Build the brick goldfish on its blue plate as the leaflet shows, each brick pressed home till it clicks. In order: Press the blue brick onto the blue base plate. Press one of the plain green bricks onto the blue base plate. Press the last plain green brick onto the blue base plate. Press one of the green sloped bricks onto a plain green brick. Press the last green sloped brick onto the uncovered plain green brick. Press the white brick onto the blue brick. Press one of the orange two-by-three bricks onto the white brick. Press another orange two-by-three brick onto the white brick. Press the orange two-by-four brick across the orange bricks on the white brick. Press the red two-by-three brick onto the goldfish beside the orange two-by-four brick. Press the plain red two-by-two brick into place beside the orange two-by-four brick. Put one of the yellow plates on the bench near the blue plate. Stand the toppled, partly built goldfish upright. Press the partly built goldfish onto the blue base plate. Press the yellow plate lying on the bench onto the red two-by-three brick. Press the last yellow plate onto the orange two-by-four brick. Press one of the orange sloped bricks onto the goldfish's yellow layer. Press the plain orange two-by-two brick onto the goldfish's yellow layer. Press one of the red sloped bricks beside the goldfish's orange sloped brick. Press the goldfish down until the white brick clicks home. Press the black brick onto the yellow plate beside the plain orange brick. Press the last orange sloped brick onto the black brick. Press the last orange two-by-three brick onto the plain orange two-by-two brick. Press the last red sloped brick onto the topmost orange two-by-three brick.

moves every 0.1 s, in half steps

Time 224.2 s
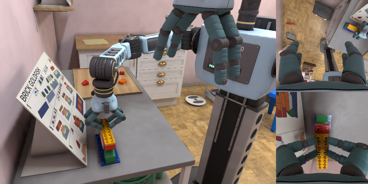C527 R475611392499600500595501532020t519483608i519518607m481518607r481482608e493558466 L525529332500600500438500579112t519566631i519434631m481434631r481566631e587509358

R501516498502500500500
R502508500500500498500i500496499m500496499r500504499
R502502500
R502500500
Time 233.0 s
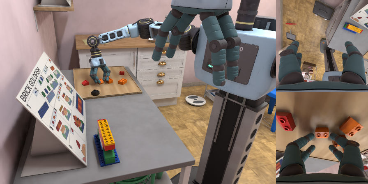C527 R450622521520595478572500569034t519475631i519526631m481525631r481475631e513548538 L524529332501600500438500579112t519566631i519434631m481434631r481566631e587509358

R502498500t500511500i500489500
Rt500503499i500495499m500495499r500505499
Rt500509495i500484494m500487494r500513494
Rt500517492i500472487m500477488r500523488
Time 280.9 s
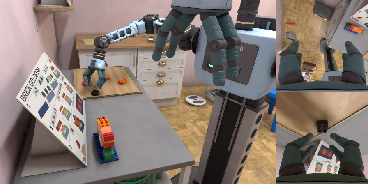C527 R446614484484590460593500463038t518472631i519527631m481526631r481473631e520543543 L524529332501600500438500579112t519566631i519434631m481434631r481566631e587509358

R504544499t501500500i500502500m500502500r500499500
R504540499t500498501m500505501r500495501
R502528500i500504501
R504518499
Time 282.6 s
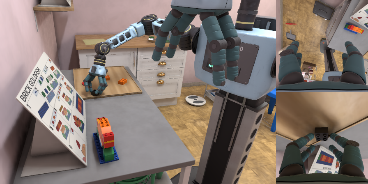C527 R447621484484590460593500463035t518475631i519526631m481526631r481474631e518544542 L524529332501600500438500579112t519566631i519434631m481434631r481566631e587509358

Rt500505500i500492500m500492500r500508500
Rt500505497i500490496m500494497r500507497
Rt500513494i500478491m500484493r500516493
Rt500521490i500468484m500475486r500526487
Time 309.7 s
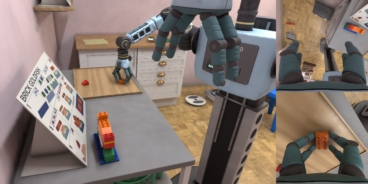C527 R481623528500600500589500454030t519477631i519523631m481524631r481477631e545534552 L524529332501600500438500579112t519566631i519434631m481434631r481566631e586510358

Rt500510500m500489500r500510500
Rt500504498i500492497m500493498r500507497
R502500500t500512495i500480491m500481492r500519492
Rt500519491i500469484m500470485r500530485
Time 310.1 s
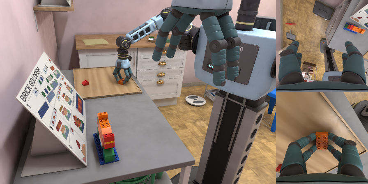C527 R481623528500600500589500454026t519479631i519521631m481521631r481479631e545534552 L524529332501600500438500579112t519566631i519434631m481434631r481566631e586510358

Rr500530485
hold
hold
R503474495r500529486
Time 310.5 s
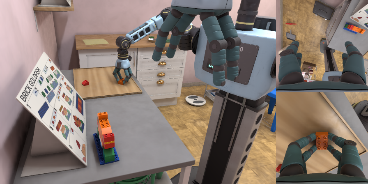C527 R481623528500600500589500454025t519479630i519521631m481521631r481479631e545534552 L524529332501600500438500579112t519566631i519434631m481434631r481566631e586510358

R503448485500498500500
R500420449500492500500
R499406410500484500500
R498408369500478500500
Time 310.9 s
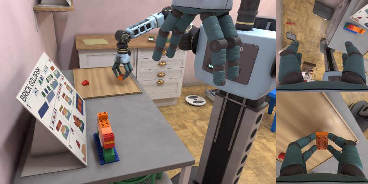C527 R480612519500600500591501458025t519479630i519521631m481521631r481479631e546533552 L524529332501600500438501579112t519566631i519434631m481434631r481566631e586510358

R498418344500472500500e434520489
R498430328500470498500e408536483
R497440322498470499500
R498448318498470500500
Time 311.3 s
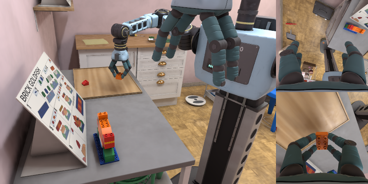C527 R479601494500600501596500472025t519479630i519521631m481521631r481479631e534536549 L524529332501600500438501579112t519566631i519434631m481434631r481566631e587509358

R497454314498468500500
R499460311498468500500
R499464311498468500500
R499466311498468500500
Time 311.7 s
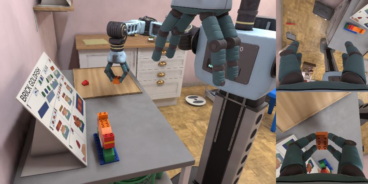C527 R478595466500600501599500488025t519479630i519521631m481521631r481479631e512546537 L524529332501600500438501579112t519566631i519434631m481434631r481566631e587509358

R498470309498468500500
R498472309498468500500e397554325
R501476311498468500500e418534316
R503478310498468500500e438506317
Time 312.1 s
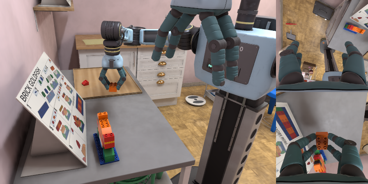C527 R477591437501600500600499505025t519479630i519521631m481521631r481479631e495556512 L524529332501600500438501579112t519566631i519434631m481434631r481566631e587509358

R503482310499468502500e457482319
R501484311499468502500e474462321
R500488315499468504500 Le493506504
R498494328497470505500
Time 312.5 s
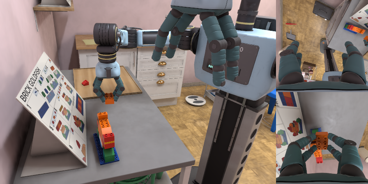C527 R477589408502600501597498522025t519479630i519521631m481521631r481479631e489552484 L524529331500600500438500579112t519566631i519434631m481434631r481566631e587509358

R497500347497474505500
R499508381497480503500
R501512416497486503500
R501512452
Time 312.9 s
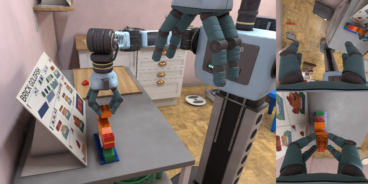C527 R476590389501600501594499533025t519479630i519521631m481521631r481479631e493549464 L524529331500600500438500579112t519566631i519434631m481434631r481566631e587509358

hold
R499502494499498502500
hold
hold
hold
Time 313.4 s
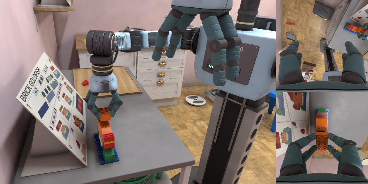C527 R476591388500600500594500534025t519479630i519521631m481521631r481479631e494549461 L524529331501600500438500579112t519566631i519434631m481434631r481566631e587509358

R502504500
R502512500498500499500
R502520501
R502526501500500498500
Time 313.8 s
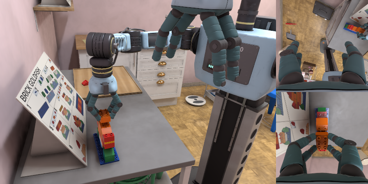C527 R476593387501600499594500534025t519479630i519521631m481521631r481479631e494550461 L524529331501600500438500579112t519566631i519434631m481434631r481566631e587509358

R502528501
R502526501
R502518501
R502512501
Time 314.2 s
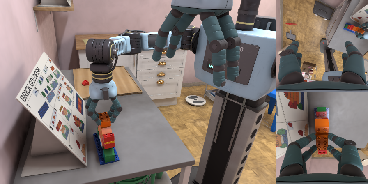C527 R476597387501600500594499534025t519479630i519521631m481521631r481479631e494552461 L524529331501600500438500579112t519566631i519434631m481434631r481566631e587509358

R502508501
R502508501
R500514502
R500522502
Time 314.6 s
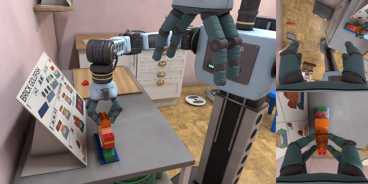C527 R476597387501600499594499534025t519479630i519520631m481521631r481479631e494552462 L524529332500600500438500579112t519566631i519434631m481434631r481566631e587509358

R500528500
R498532500
R498532500
R498530500501500498500
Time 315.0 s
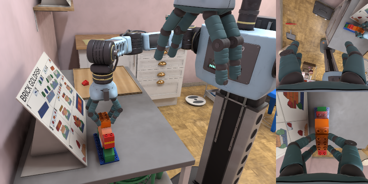C527 R476597387501600499594500534025t519479629i519520630m481520630r481479630e494553461 L525529332500600500438500579112t519566631i519434631m481434631r481566631e587509358

R499522502
R500514502
R500510502
R500506502
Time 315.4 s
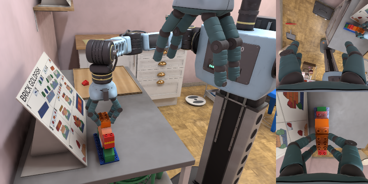C527 R476597387501600499594499534025t519479629i519520630m481521630r481479630e494552461 L524529332500600500438500579112t519566631i519434631m481434631r481566631e586510358

hold
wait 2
R500502502
R500498502
R502494501500500500500
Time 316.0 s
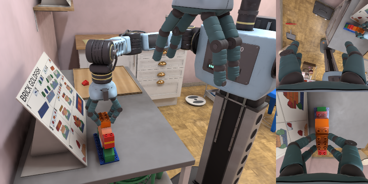C527 R476597387502600499594499534025t519479629i519520630m481521630r481479630e494552461 L524529331500600500438500579112t519566631i519434631m481434631r481566631e587509358

hold
hold
R505500503
R505504503
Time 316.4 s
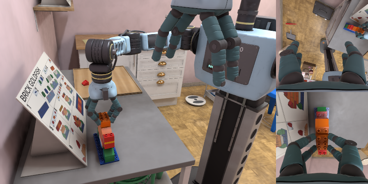C527 R476597387502600499594499534025t519479629i519520630m481521630r481479630e494552462 L524529331501600500438500579112t519566631i519434631m481434631r481566631e587509358

R502506501
R502508501
R502508501
R502516501
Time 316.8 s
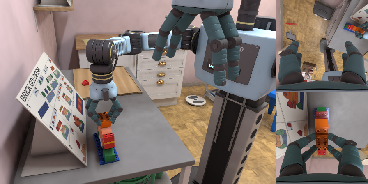C527 R476597387501600499594499534025t519479629i519520630m481521630r481479630e494552462 L524529331500600500438500579112t519566631i519434631m481434631r481566631e587509358

R500524500
R500530500
R500534500
R500534500
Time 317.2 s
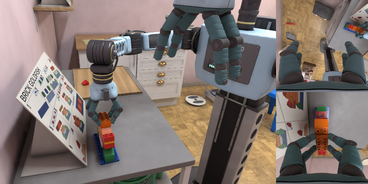C527 R476597387501600499594499534025t519479629i519520630m481521630r481479630e494553461 L525529332500600500438500579112t519566631i519434631m481434631r481566631e587509358

hold
R500524500
R500516502
R500512502
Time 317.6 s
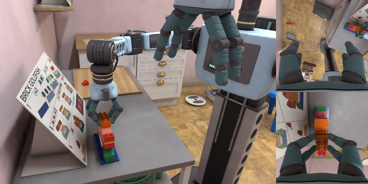C527 R476597387501600499594499534025t519479629i519520630m481520630r481479630e494553461 L525529332500600500438500579112t519566631i519434631m481434631r481566631e586510358

R500508502
hold
hold
hold
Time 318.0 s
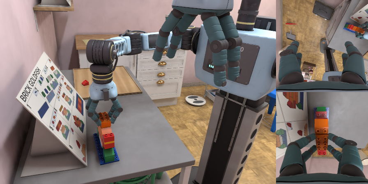C527 R476597387501600499594499534025t519479629i519520630m481520630r481479630e494553462 L524529332500600500438500579112t519566631i519434631m481434631r481566631e587509358

R502504501
R502500501
R500496502
R500492502
R502494501500500502500
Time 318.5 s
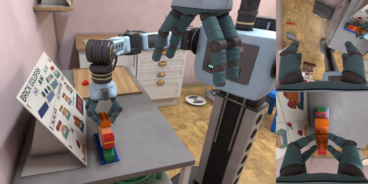C527 R476597387502600499594499534025t519479629i519520630m481521630r481479630e494552462 L524529331501600500438500579112t519566631i519434631m481434631r481566631e587509358

R502498501
R504504501
R502506501
R502508501
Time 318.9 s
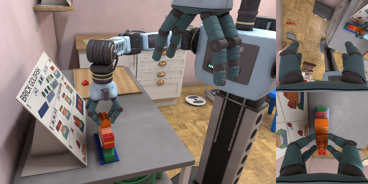C527 R476597387501600500594499534025t519479629i519520630m481521630r481479630e494552462 L524529331500600500438500579112t519566631i519434631m481434631r481566631e587509358

R502508501
R502516501
R500524502
R500530502500500500500
R500534502
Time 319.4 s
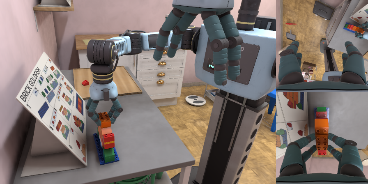C527 R476597387500600499594500534025t519479629i519520630m481520630r481479630e494553462 L525529332500600500438500579112t519566631i519434631m481434631r481566631e587509358

hold
hold
R500524502
R500516502
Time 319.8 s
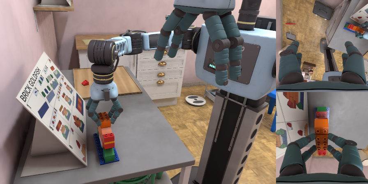C527 R476597387500600498594500534025t519479629i519520630m481520630r481479630e494553462 L525529332500600500438500579112t519566631i519434631m481434631r481566631e587509358

R500512502
R500508502
hold
hold
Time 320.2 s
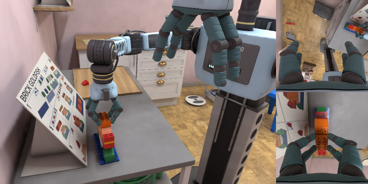C527 R476597387501600499594500534025t519479629i519520630m481520630r481479630e494553462 L524529331500600500438500579112t519566631i519434631m481434631r481566631e587510358

hold
R500504502
R500500502
R502496501
R502494501
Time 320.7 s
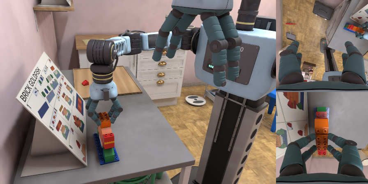C527 R476597387501600499594499534025t519479629i519520630m481520630r481479630e494552462 L524529331501600500438500579112t519566631i519434631m481434631r481566631e587509358

hold
R502498501
R502502501
R502506501
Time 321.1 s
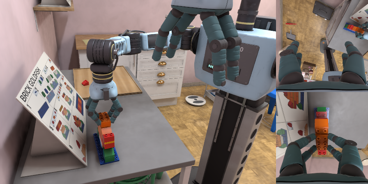C527 R476597387501600499594500534025t519479629i519520630m481520630r481479630e494552462 L524529331501600500438500579112t519566631i519434631m481434631r481566631e587509358

R502508501
R502510501
R502516501
R502524501
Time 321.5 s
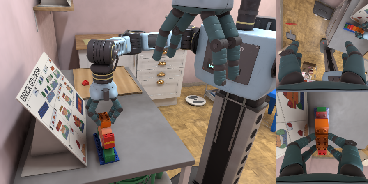C527 R476597387501600499594500534025t519479629i519520630m481520630r481479630e494552462 L524529332500600500438500579112t519566631i519434631m481434631r481566631e587509358

R500530502
R500534502500500500500
hold
hold
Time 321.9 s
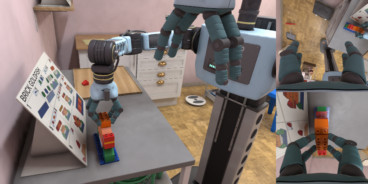C527 R476598387500600498594501534025t519479629i519520629m481520630r481479630e494553462 L525529332500600500438500579112t519566631i519434631m481434631r481566631e587509358

R500524502
R500516502
R500512502
R500510502
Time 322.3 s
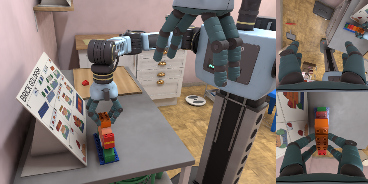C527 R476597387500600499594500534025t519479629i519520630m481520630r481479630e494553462 L525529331500600500438500579112t519566631i519434631m481434631r481566631e586510358

R500508502
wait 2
R502504501
R502498501
R501496504
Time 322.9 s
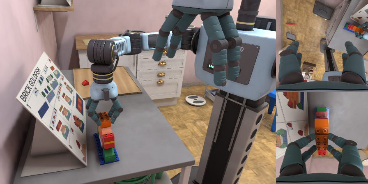C527 R476597387500600499594500534025t519479629i519520630m481520630r481479630e493552462 L524529331500600500438500579112t519566631i519434631m481434631r481566631e587509358

hold
R503496503500500502500
hold
R502496501
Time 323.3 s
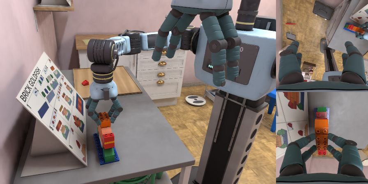C527 R476597388500600499594500534025t519479629i519520630m481520630r481479630e493552463 L524529331501600500438500579112t519566631i519434631m481434631r481566631e587509358

hold
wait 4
R503500503
hold
hold
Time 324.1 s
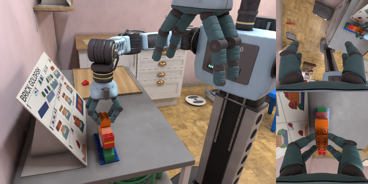C527 R476597388500600499594501534025t519479629i519520630m481520630r481479630e493552463 L524529331501600500438500579112t519566631i519434631m481434631r481566631e587509358

hold
R503500503
R501502504500500498500
R501504504
R500506502
R502506501
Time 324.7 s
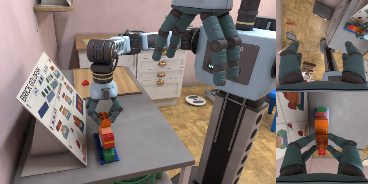C527 R476597388501600499594500534025t519479629i519520630m481520630r481479630e493553463 L524529331501600500438500579112t519566631i519434631m481434631r481566631e587509358

R502508501
R502514501
R502522501
R502528500
R500530500
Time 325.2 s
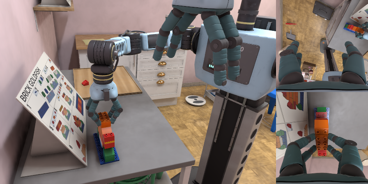C527 R476598388500600499594500534025t519479629i519520630m481520630r481479630e493553463 L524529332500600500438500579112t519566631i519434631m481434631r481566631e587509358

R500526500
hold
R500516502
R500508502
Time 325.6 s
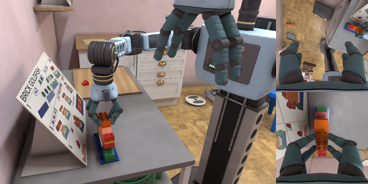C527 R476598388500600498594500534025t519479629i519520630m481520630r481479630e493553463 L525529332500600500438500579112t519566631i519434631m481434631r481566631e587509358

R500504502
R502502501
R502502501
hold
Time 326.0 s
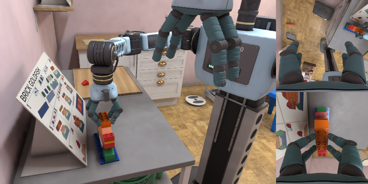C527 R476598388501600499594500534025t519479629i519520630m481520630r481479630e493553463 L524529331501600500438500579112t519566631i519434631m481434631r481566631e587509358

R502502501
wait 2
R502500501t500510497i500485495m500485495r500516495
Rt500501500i500500499m500500499r500500499
Rt500498500i500502500m500502500r500498500
R502498501t500496500i500504500m500504500r500496500
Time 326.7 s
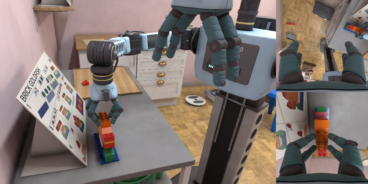C527 R476598388501600499594500534030t519477630i519523630m481523630r481477630e493553463 L524529331501600500438500579112t519566631i519434631m481434631r481566631e587509358

R502490501t500494500i500506500m500506500r500494500
R501476504t500493501i500507501m500507501r500493501
R497448513498504500500t500496501i500505501m500505501r500495501
R489426533498508500500
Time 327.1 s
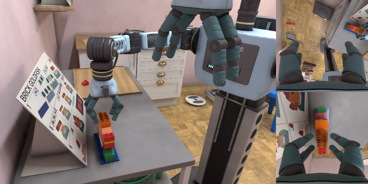C527 R476594389501600499594500533042t519470631i519529631m481529631r481471631e493552463 L524529331501600500438500579112t519566631i519434631m481434631r481566631e587509358

R471424577496522499500
R452438620493534497500
R436464657489544498500i500501500
R428486675489550498500
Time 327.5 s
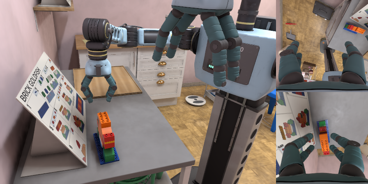C527 R468585406500600494599501517043t519470631i519530631m481529631r481470631e490549477 L524529331501600500438500579112t519566631i519434631m481434631r481566631e587509358

R426506684489552498500
R427516686489552498500
R429524685489552498500
R429530685490552500500
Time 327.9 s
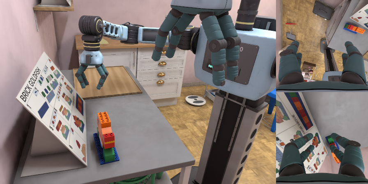C527 R456588434498599487599500489044t519470631i519530631m481529631r481470631e492551504 L524529332501600500438500579112t519566631i519434631m481434631r481566631e587509358

R430534683490552502500
R430538683490552502500
R430540683493552504500
R432542682491552504500
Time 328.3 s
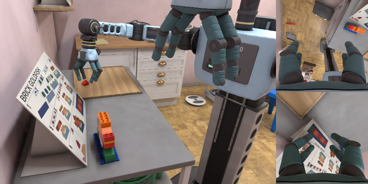C527 R445594462493598483593500462044t519470631i519530631m481529631r481470631e501551524 L524529332501600500438500579112t519566631i519434631m481434631r481566631e587509358

R432546681491550506500
R432550682491550506500
R434552680494550508500
R435554678494550508500
